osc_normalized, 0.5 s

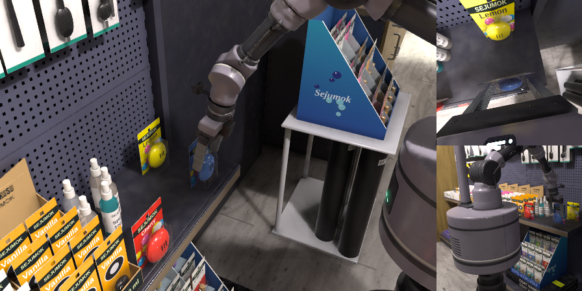R 627 70 96, 25 0 -97, 0 -100 0, 86. Camera 192 845 749, 37 -73 -57, -89 -46 0

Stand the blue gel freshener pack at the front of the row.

[-0.002, 0.004, -0.080, -0.013, -0.005, -0.001, -0.46]
